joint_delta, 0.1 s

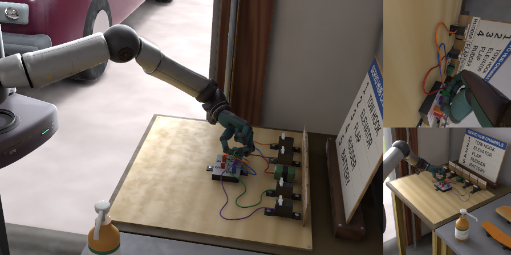R joints -46 76 16 50 91 -77 -129, 602 374 37, 29 -82 -50, 94 34 -2, 0, tips 18 34 107, 18 57 109, 6 38 101, -9 41 57, -21 40 51. Torso joints 753. Camera 1027 -842 833, -37 79 -48, 89 45 4

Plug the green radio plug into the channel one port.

R499507499496500501502500t502519488i504482487m500500501r500500500l500500500
